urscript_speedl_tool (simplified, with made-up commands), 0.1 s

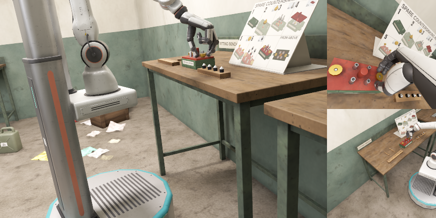R 169 126 1311, 1 100 0, 100 -1 -9, 32, tips 21 40 176, 34 93 178, 9 94 178, -14 57 92, -31 56 82. Base. Camera 1058, -3 28 96, 99 11 0

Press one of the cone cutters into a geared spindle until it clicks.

speedl(in_tool([0.001, 0.002, -0.038, 0.00, 0.00, 0.00]), a=5)
rq_move(195)
set_thumb([0.000, 0.000, 0.000])
set_index([0.000, 0.000, 0.000])
set_middle([0.000, 0.000, 0.000])
set_ring([0.000, 0.000, 0.000])
set_little([-0.002, 0.001, 0.012])
set_base([0.000, 0.000, 0.00])
